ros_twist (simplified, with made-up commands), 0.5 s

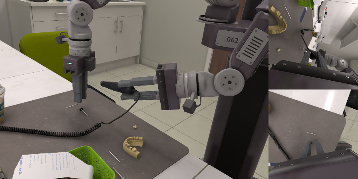R 427 -517 46, 1 -2 -100, -99 -14 -1, 20. L 458 -342 129, 21 -95 -24, 9 -23 97, 26. Camera 966 -87 393, -83 -37 -42, -44 90 7

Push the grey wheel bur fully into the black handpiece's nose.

right_twist: {linear: {x: 0.016, y: 0.024, z: 0.006}, angular: {x: 0.03, y: 0.03, z: -1.05}}
right_gripper: {position: 0.020}
left_twist: {linear: {x: 0.000, y: 0.000, z: 0.000}, angular: {x: 0.00, y: 0.00, z: 0.00}}
left_gripper: {position: 0.000}
